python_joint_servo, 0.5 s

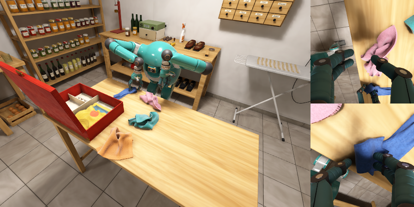R joints 139 39 -92 106 101 -82 140, 446 9 26, 11 -12 -99, 68 -71 16, 44, tips 0 -31 145, 12 30 147, -12 30 147. L joints 113 88 -53 114 -69 106 48, 443 273 139, -1 -1 -100, 99 -17 -1, 35, tips 0 27 145, 12 -25 147, -12 -26 147. Torso joints 330. Base. Camera 1271 660 714, -68 -37 -63, -51 86 5
right.servo_j([2.421, 0.688, -1.613, 1.849, 1.767, -1.432, 2.440])
right.gripper.move(0.044)
right.move_thumb(0.000, -0.031, 0.145)
right.move_index(0.012, 0.030, 0.147)
right.move_middle(-0.012, 0.030, 0.147)
left.servo_j([1.974, 1.540, -0.929, 1.997, -1.205, 1.850, 0.840])
left.gripper.move(0.035)
left.move_thumb(0.000, 0.027, 0.145)
left.move_index(0.012, -0.025, 0.147)
left.move_middle(-0.012, -0.026, 0.147)
torso.move(0.330)
base.move(0.000, 0.000, 0.000)

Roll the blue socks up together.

right.servo_j([2.433, 0.663, -1.617, 1.863, 1.754, -1.438, 2.481])
right.gripper.move(0.035)
right.move_thumb(0.000, -0.027, 0.145)
right.move_index(0.012, 0.026, 0.146)
right.move_middle(-0.012, 0.026, 0.146)
